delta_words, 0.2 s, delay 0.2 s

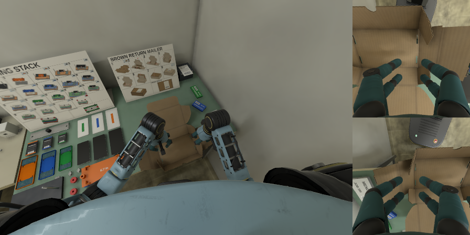R 130 606 237, -7 100 7, -94 -4 -34, 32, tips 18 -24 131, 19 23 130, -19 24 130, -19 -23 130. L -81 627 213, 1 100 -2, -94 1 -34, 38, tips 19 27 131, 19 -27 131, -19 -27 131, -19 28 131. Base. Head -7 59. Camera 1578, 0 86 51, 100 0 0

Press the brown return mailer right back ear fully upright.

R left 16 down 15 away 66 tipnear 7 tipright 5 open 7t500497500i500504501m500503501r500496501 L left 46 up 6 away 4 tipnear 1 close 1t500500500i500500501m500500500r500500500 B500500500
